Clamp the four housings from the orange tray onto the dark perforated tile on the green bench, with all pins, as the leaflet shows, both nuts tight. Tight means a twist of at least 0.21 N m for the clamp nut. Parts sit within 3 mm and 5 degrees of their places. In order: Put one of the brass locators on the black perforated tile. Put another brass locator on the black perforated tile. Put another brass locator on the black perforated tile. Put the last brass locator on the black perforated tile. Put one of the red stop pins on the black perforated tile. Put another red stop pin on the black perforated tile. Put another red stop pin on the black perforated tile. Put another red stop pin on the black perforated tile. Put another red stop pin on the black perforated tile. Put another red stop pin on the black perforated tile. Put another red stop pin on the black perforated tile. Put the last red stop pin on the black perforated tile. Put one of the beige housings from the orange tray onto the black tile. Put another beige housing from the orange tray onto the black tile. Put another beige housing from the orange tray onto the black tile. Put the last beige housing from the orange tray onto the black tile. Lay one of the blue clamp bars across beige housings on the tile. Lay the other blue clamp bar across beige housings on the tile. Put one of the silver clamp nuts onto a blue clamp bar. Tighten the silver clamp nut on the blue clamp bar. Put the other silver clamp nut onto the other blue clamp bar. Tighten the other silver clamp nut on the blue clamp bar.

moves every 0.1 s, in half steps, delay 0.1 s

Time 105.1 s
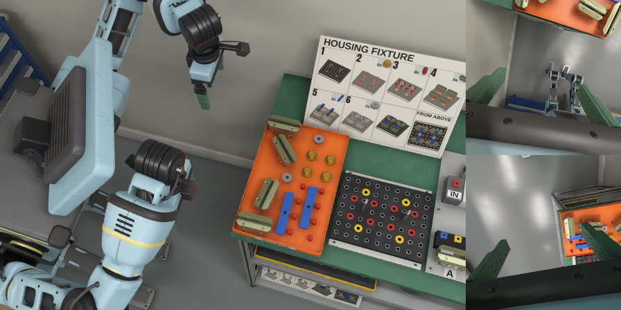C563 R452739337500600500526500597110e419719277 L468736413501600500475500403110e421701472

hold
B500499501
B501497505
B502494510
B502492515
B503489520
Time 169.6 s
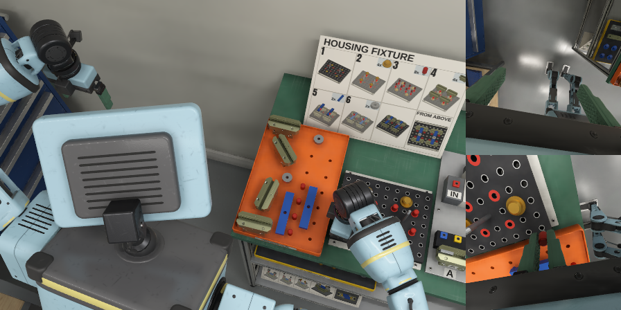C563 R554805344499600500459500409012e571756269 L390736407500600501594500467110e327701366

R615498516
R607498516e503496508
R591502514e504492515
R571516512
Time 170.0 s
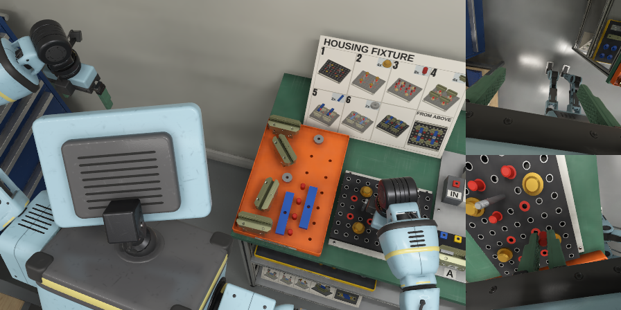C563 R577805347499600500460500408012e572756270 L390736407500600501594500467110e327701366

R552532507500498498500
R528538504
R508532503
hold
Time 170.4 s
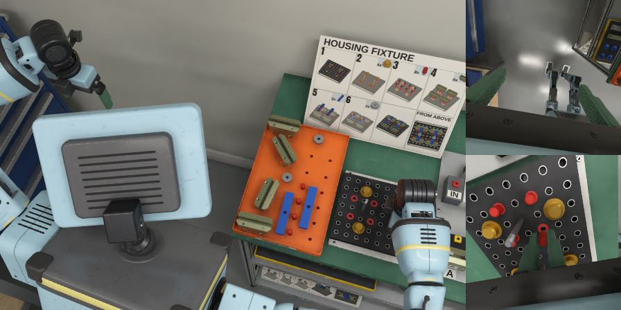C563 R584812348500600500461500408012e572757272 L390736407500600501594500467110e327701366

R498504502
R500500500
hold
R500500500
hold
R500504500
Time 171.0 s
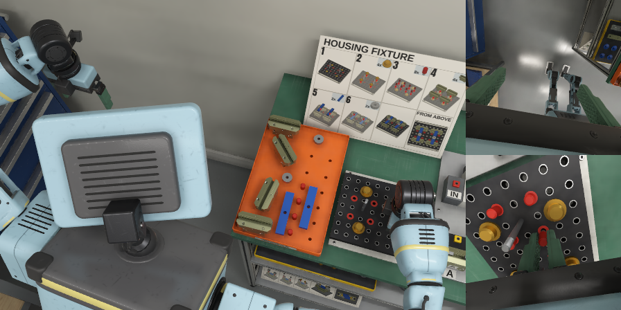C563 R584812348500600500461500408012e572757272 L390736407500600501594500467110e327701366

R500506500
R500508500
R500510500
R500510500
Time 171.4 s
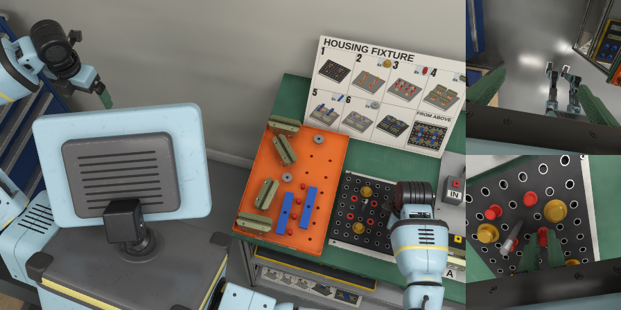C563 R584814348500600500461500408012e572757272 L390736407500600501594500467110e327701366

R500508500
R500508500
R500510500
R500508500
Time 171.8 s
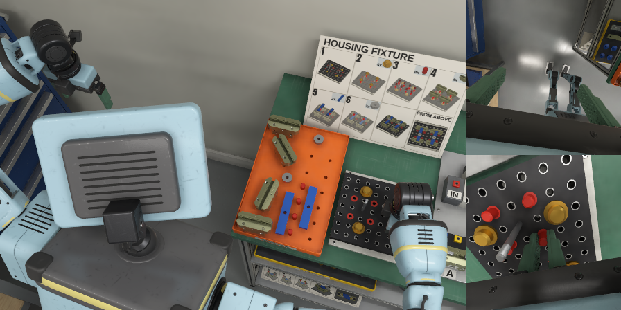C563 R584816348500600500461500408012e572758272 L390736407500600501594500467110e327701366

R500504500
hold
hold
R500504500500500500514
R500504500500500500510
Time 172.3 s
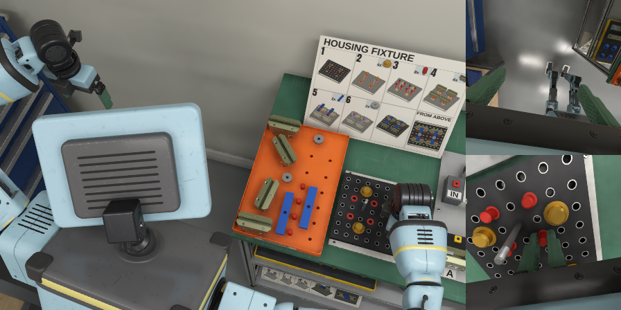C563 R584817348500600500461500408021e572758272 L390736407500600501594500467110e327701366

hold
hold
R498490500
R500474500
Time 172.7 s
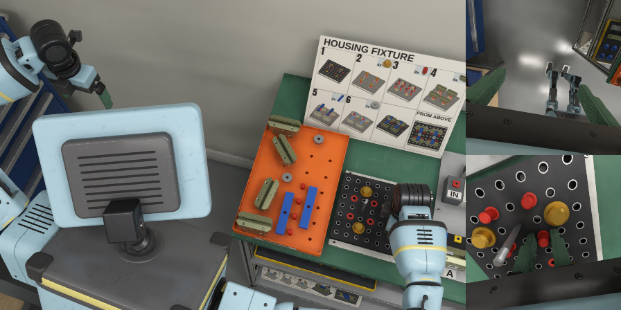C563 R583816348500600500461500408022e572758272 L390736407500600501594500467110e327701366

R500450500
R500424500
R493414505
R480422511
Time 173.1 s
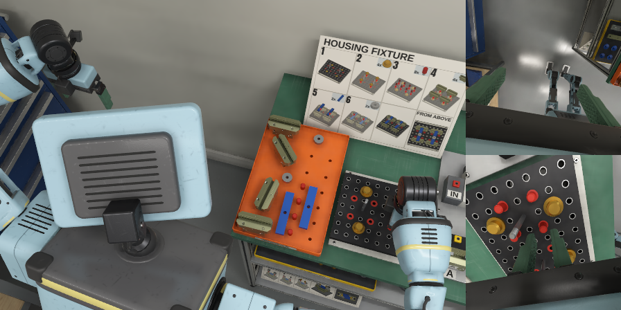C563 R583802348500600501461500408022e572755272 L390736407500600501594500467110e327701366

R459444521
R439474532e500484530 Le500500500
R421496544e501486540
R406508550500498500500e499490550
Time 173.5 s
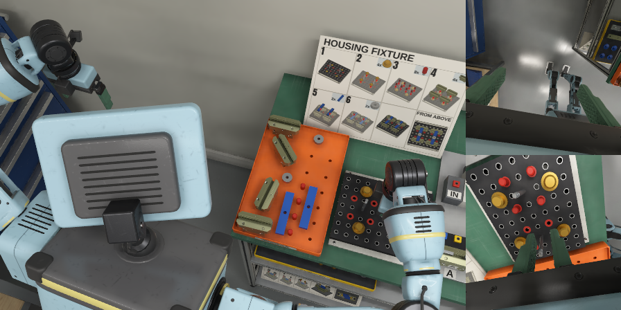C563 R570794355500600500461500408022e572752279 L390736407500600501594500467110e327701366

R400512553500498500503e496492558
R398512553e493494568
R398514553e490494571
R398514553e486492577
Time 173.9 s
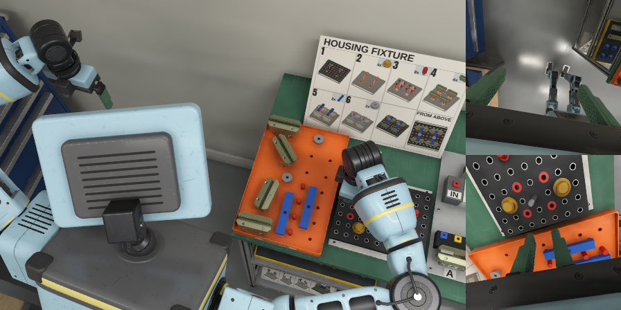C563 R548797367501600500462500408025e571751294 L390736407500600501594500467110e327701366

R403516549500498502500e482494576
R411520547
R430532537
R450552526
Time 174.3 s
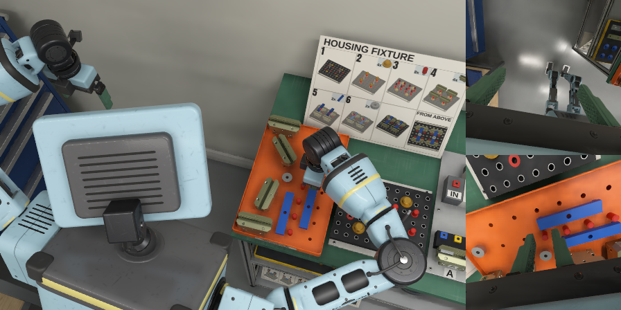C563 R529802377500600500462500407025e566751310 L390736407500600501594500467110e327702366

R472556514
R489542507
R498524502
R500510500
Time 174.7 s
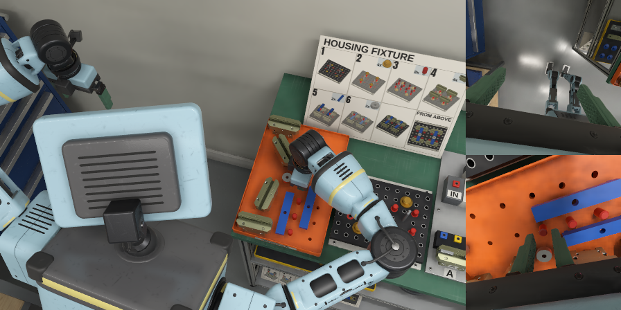C563 R525811379500600500462500407025e565755314 L390736407500600501594500467110e327702366

hold
hold
R500516500500500500497
R500532500
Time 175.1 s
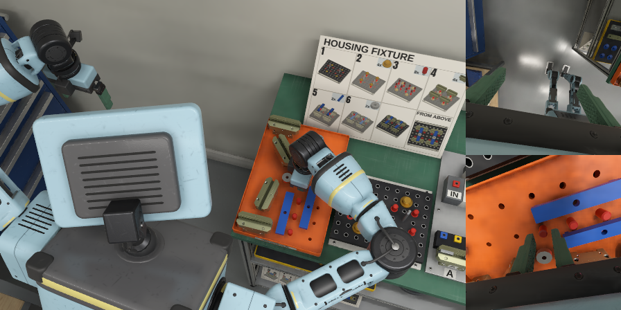C563 R525813379500600500462500407025e565756314 L390736407500600501594500467110e327702366

R500530500
R500520500e500500500
hold
hold
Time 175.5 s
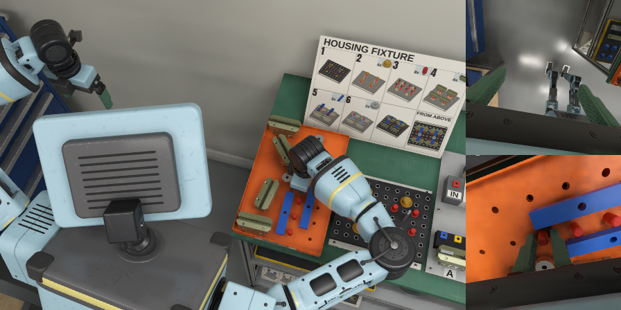C563 R525818379500600500462500407022e565757314 L390736407500600501594500467110e327701366

R500500500
R500500500500500500477
hold
hold
hold
